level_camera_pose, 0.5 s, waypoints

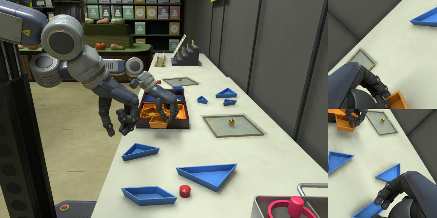R -108 250 504, -7 100 -5, 82 9 56, 14, tips 15 32 124, 23 61 126, 7 61 125, -10 40 66, -22 39 59. L 18 371 839, 10 99 -2, -97 10 20, 0, tips 15 -41 123, 23 -53 125, 6 -53 125, -10 -42 56, -22 -41 51. Base. Camera 445, 0 36 93, 100 -1 0
R473562376493600495582509556014t500500500i500500500m500500500r500500500l500500500 L504593460510599498403510520000t500500500i500500500m500500500r500500500l500500500 B500500500

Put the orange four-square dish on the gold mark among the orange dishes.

Rt500500499i500499499l501500500 L495587491507600494422509562000t507463478i496520489m499518489r499500500l501500500
